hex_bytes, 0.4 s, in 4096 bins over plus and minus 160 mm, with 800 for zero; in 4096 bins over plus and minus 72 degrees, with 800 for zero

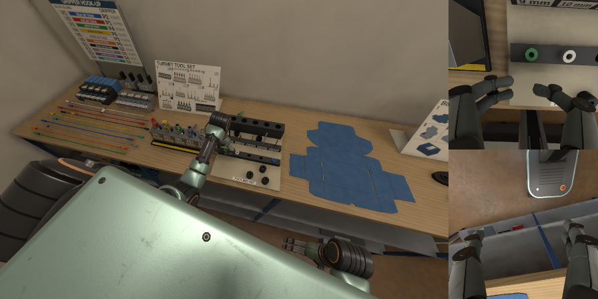R 307 691 -17, 0 100 1, -91 0 42, 126, tips 0 -75 146, 12 74 147, -12 74 147. L -16 664 414, 0 100 -1, 97 0 -24, 28, tips 0 23 129, 12 -22 131, -12 -22 131. Base. Head 24 57. Camera 738, 0 84 55, 100 0 0

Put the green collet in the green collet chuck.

8017FB8018008008000008008008008008008008008008009C0896849800800800C75800800800800800800800800800800800800800800
